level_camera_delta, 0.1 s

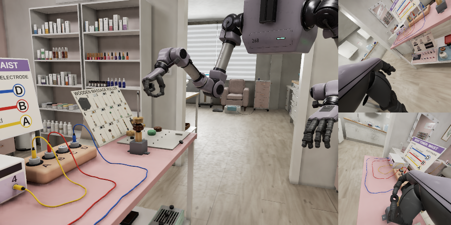R -61 127 1044, 13 96 -25, -84 -3 -54, 9, tips 15 28 108, 22 59 110, 5 45 63, -12 42 56, -28 40 51. L 493 244 769, -6 97 -24, 86 17 47, 96, tips 15 12 123, 26 -105 124, 5 -106 125, -16 -106 122, -40 -102 103. Base. Camera 1141, 0 18 98, 100 -1 0

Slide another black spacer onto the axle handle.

R464465502499503498491t501503499i500496499m500500502r500500502l500500501 L500500500 B500500500
